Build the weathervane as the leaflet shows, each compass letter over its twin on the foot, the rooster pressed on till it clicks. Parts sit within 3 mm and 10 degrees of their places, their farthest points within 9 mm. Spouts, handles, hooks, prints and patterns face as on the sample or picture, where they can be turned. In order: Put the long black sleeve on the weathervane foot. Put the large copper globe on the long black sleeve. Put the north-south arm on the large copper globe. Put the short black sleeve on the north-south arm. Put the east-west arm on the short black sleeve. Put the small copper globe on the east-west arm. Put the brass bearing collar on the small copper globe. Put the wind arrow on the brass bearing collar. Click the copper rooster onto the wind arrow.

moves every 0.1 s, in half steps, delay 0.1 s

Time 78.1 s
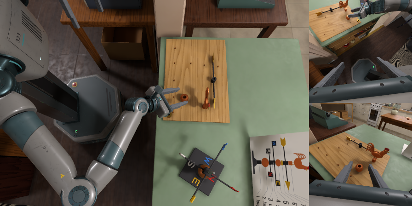C572 R519721327569563537547500412062e430668230 L423666394513590459448471420128e403595505

R498498500
hold
hold
R498498500
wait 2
R500498500
hold
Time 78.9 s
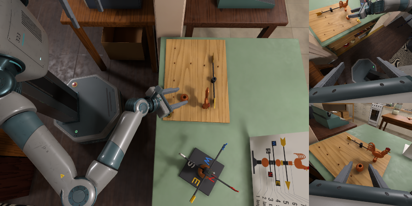C572 R518721327568563537548500412062e430668230 L423666394513590459448471420128e403595505

R498498500
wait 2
R502508502
R509522504e510506510
R518544511
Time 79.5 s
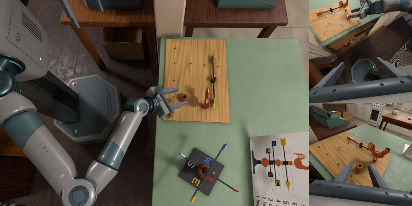C572 R519721327568563537548500412062e430668230 L423666394513590459448471420128e403595505

R523558514
R523558514
R518546511
R512530508
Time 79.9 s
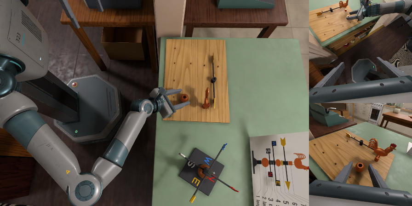C572 R523730329568563537548500412062e432672233 L423666394513590459448471420128e403595505

R507518507
R503510504
hold
hold
